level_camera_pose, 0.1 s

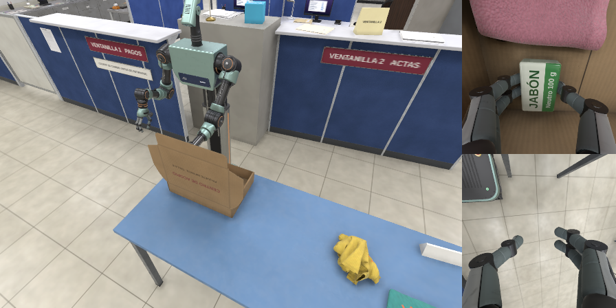R -609 945 1321, -12 96 -25, -44 -27 -86, 50, tips 0 -34 145, 12 33 147, -12 33 147. L -274 1100 933, -1 100 -2, 89 0 -46, 50, tips 0 34 146, 12 -33 146, -12 -33 147. Base. Camera 1122, -1 67 74, 100 2 0
R348736580488596475456473414050t500500500i500500500m500500500 L432775483499600498589500454050t500500500i500500500m500500500 B500500500

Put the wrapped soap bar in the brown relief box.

Rt500500501 L432775483499600498589500454043t500499500i500501500m500501500
